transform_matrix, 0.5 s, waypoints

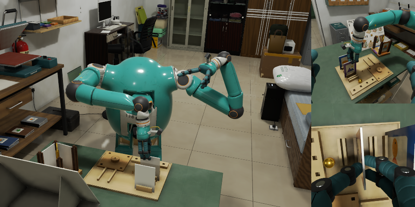R 505 48 134, 12 14 -98, 95 -31 7, 0, tips 0 -8 146, 12 8 147, -12 8 146. L 280 247 413, 59 -75 -29, -78 -62 3, 126, tips 0 75 145, 12 -74 147, -12 -74 147. Base. Camera 1618 30 873, -91 4 -40, 2 100 4
right matrix: 0.290 0.950 0.120 0.505 0.941 -0.305 0.143 0.048 0.172 0.071 -0.982 0.134; gripper: 0.000; thumb: 0.000 -0.008 0.146; index: 0.012 0.008 0.147; middle: -0.012 0.008 0.146
left matrix: 0.198 -0.784 0.589 0.280 -0.211 -0.621 -0.755 0.247 0.957 0.025 -0.289 0.413; gripper: 0.126; thumb: 0.000 0.075 0.145; index: 0.012 -0.074 0.147; middle: -0.012 -0.074 0.147
base: 0.000 0.000 0.000

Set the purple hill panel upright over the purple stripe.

right matrix: 0.315 0.941 0.121 0.505 0.934 -0.330 0.138 0.043 0.170 0.070 -0.983 0.182; thumb: 0.000 0.001 0.141; index: 0.012 0.001 0.144; middle: -0.012 0.001 0.143
left matrix: 0.198 -0.784 0.589 0.280 -0.212 -0.621 -0.755 0.247 0.957 0.025 -0.289 0.413
